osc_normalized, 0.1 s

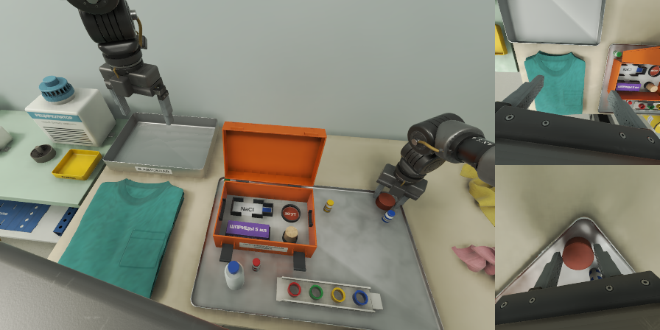R 646 -273 30, 0 -1 -100, -32 -95 1, 54. L 495 395 321, 0 0 -100, 0 -100 0, 110. Base. Camera 124 24 689, 61 19 -77, 30 -95 0

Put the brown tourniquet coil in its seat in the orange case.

[0.000, 0.002, -0.002, 0.000, 0.000, 0.000, 0.07, 0.000, 0.000, 0.000, 0.000, 0.000, 0.000, -1.00, 0.000, 0.000, 0.000]
